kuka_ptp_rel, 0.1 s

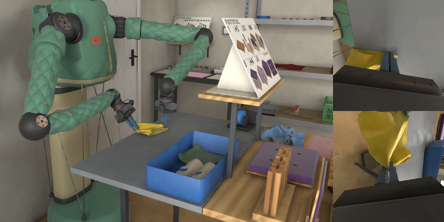R joints 30 44 -88 140 -14 -95 -2, 437 -96 819, 71 0 -71, 71 0 71, 7. L joints 86 28 -120 119 73 -65 -3, 544 23 828, -5 1 -100, 99 -13 -5, 2. Torso joints 762. Base. Camera 1311 -1423 1385, -44 85 -28, 88 47 2

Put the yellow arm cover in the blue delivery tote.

R: GRIP(4.2)
L: PTP_REL {A1 0.03, A2 0.00, A3 0.06, A4 -0.13, A5 0.19, A6 -0.02, A7 -0.22}
L: GRIP(13.9)
